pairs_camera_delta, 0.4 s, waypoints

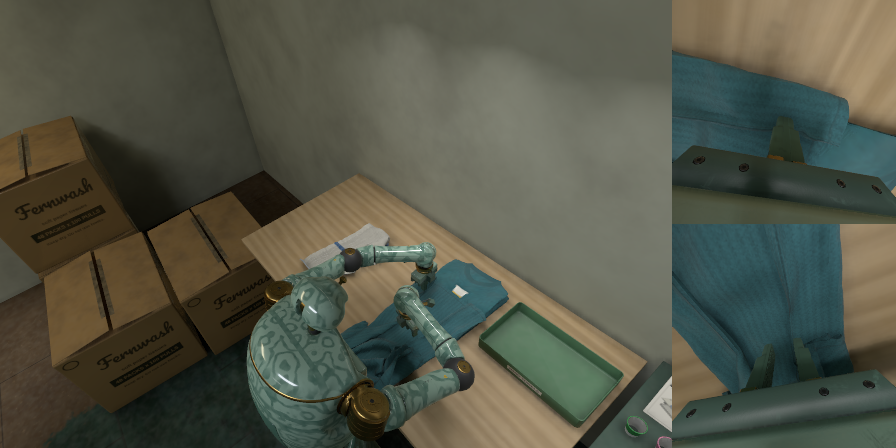R 284 397 1527, 21 69 69, 46 55 -69, 27. L 368 264 1705, 13 73 68, 75 -52 41, 0. Base. Camera 1428, -14 -73 -67

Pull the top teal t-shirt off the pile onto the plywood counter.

R: position x=+56 y=-12 z=-26 rotation rx=+3.2 ry=+17.9 rz=+20.9 | L: position x=+0 y=+0 z=+0 rotation rx=-0.1 ry=+0.0 rz=+0.0 | base forward=+0 left=+0 turn_left=+0.0
